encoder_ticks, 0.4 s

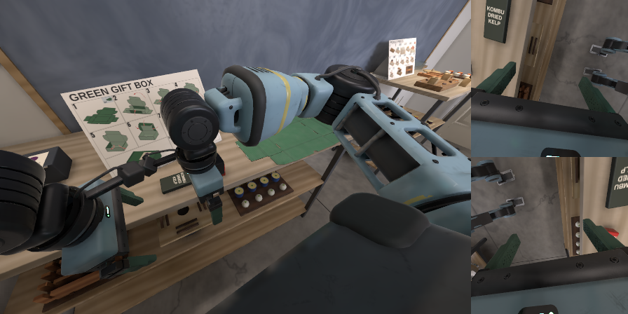R joints 126 30 -88 119 99 -92 -1, 401 -85 109, 2 0 -100, 100 -1 2, 110. L joints 120 34 -80 130 86 -83 4, 392 53 121, 20 -27 -94, -98 1 -21, 110. Torso joints 405. Base. Camera 186 -41 431, 64 -37 -68, -50 -87 0
3485,2388,1043,3398,3177,1006,2041,110,3416,2437,1135,3525,3028,1107,2098,110,405,0,0,2048

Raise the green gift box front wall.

3485,2388,1043,3398,3177,1006,2041,110,3416,2437,1135,3525,3028,1107,2098,110,405,4,-26,2046
